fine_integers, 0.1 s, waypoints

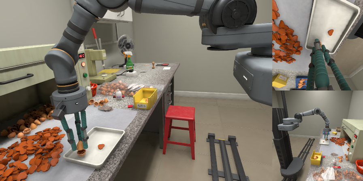R 643 171 812, 0 0 -100, -51 -86 0, 27. Base. Camera 269 562 1163, 34 -88 -32, -94 -33 -7
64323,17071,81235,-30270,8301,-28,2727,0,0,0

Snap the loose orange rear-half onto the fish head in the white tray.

64206,17466,80335,-30281,8152,-63,2269,-3,-9,2
